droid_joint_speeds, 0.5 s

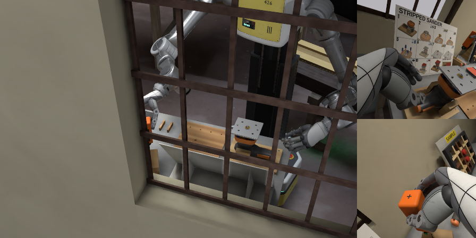R joints 47 26 -46 88 -3 -68 133, 831 -103 248, 66 49 -57, 60 -80 0, 36, tips 14 23 134, 25 74 135, 6 75 135, -11 76 131. L joints -8 31 19 122 77 -69 28, 495 344 147, 7 -82 -57, -100 -8 0, 27, tips 15 -29 134, 24 -72 136, 6 -72 135, -11 -73 131. Torso joints 812. Base. Camera 1701 728 1358, -59 -45 -67, -58 81 -4

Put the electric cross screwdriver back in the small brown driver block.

[-0.08, -0.04, -0.07, -0.14, -0.12, 0.16, 0.11, 0.80, 0.000, 0.000, 0.000, 0.000, 0.000, 0.000, 0.000, 0.000, 0.000, 0.000, 0.000, 0.000, 0.00, 0.00, 0.00, 0.00, 0.00, 0.00, 0.00, 0.74, 0.000, 0.000, 0.000, 0.000, 0.000, 0.000, 0.000, 0.000, 0.000, 0.000, 0.000, 0.000, -0.001, 0.000, 0.000, 0.000]
